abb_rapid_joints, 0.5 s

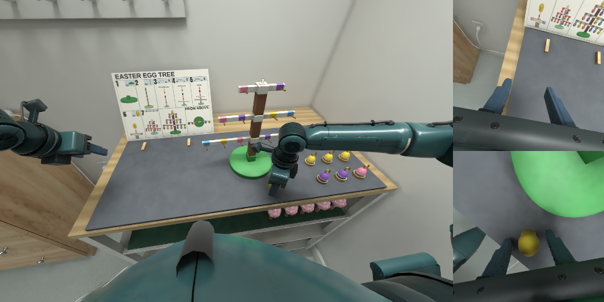R joints 86 56 -102 121 80 -78 6, 374 -213 895, 0 0 -100, 87 -49 0, 56. L joints 67 78 -62 122 65 -72 45, 479 339 1026, 57 0 -82, -1 -100 0, 56. Torso joints 410. Base. Camera 110 -12 1341, 71 -10 -70, -14 -99 0
T_ROB_R: MoveAbsJ [85.9,55.7,-101.7,121.2,80.0,-78.4,6.3], vmax, fine, tool0;
T_ROB_R: g_MoveTo 56.4;
T_ROB_L: MoveAbsJ [67.2,77.8,-62.3,122.2,65.0,-71.9,45.1], vmax, fine, tool0;
T_ROB_L: g_MoveTo 56.0;
Set_torso [409.7];
Set_base [0.0,0.0,0.0];

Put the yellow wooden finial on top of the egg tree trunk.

T_ROB_R: MoveAbsJ [85.5,55.6,-101.8,121.1,79.5,-78.1,6.7], vmax, fine, tool0;
T_ROB_R: g_MoveTo 18.3;
Set_base [0.0,-0.1,0.0];
